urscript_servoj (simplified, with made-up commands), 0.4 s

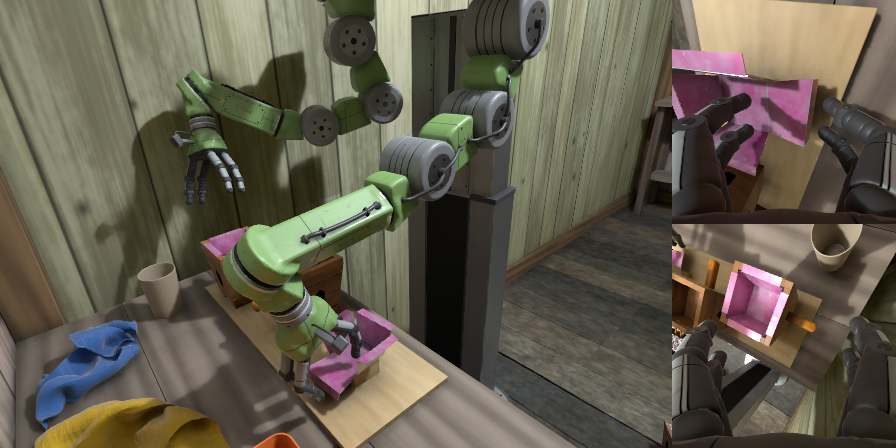R joints 32 -26 90 55 98 -158 125, 459 -307 242, 22 37 -90, 29 -91 -30, 126, tips 18 -74 147, 18 74 147, -18 74 147, -18 -74 147. L joints -3 28 34 27 127 140 -51, 538 168 65, -36 0 -93, 93 0 -36, 71, tips 17 46 145, 18 -40 147, -18 -41 147, -18 47 146. Torso joints 809. Base. Camera 850 569 542, -60 -69 -41, -73 68 -8
right: servoj([0.5630, -0.4459, 1.5670, 0.9552, 1.7076, -2.7622, 2.1891])
right: rq_move(0)
right: set_thumb([0.018, -0.074, 0.147])
right: set_index([0.018, 0.074, 0.147])
right: set_middle([-0.018, 0.074, 0.147])
right: set_ring([-0.018, -0.074, 0.147])
left: servoj([-0.0537, 0.4822, 0.5863, 0.4672, 2.2203, 2.4387, -0.8837])
left: rq_move(112)
left: set_thumb([0.017, 0.046, 0.145])
left: set_index([0.018, -0.040, 0.147])
left: set_middle([-0.018, -0.041, 0.147])
left: set_ring([-0.018, 0.047, 0.146])
set_torso([0.809])
set_base([0.000, 0.000, 0.0000])

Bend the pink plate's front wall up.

right: servoj([0.5611, -0.4401, 1.5624, 0.9528, 1.7052, -2.7604, 2.1887])
left: servoj([-0.0536, 0.4497, 0.5473, 0.5148, 2.2594, 2.3837, -0.8439])
left: rq_move(111)
left: set_middle([-0.018, -0.041, 0.146])
set_base([0.000, 0.000, -0.0001])
